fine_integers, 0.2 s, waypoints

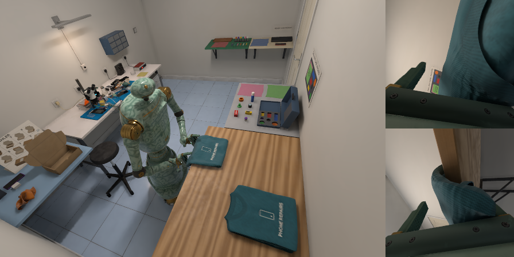R 430 -99 804, 91 17 39, 39 -1 -92, 98. L 431 86 809, 90 -18 39, 40 -1 -92, 97. Base. Camera 863 -855 1884, -35 66 -67, 93 34 -14
43009,-9906,80351,-10142,7743,-12858,9751,43074,8610,80933,-7880,10400,-14849,9741,0,0,0

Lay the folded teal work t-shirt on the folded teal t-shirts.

40923,-9853,80269,-10131,7742,-12867,9251,41060,8602,80838,-7879,10418,-14876,9241,18,-6,0
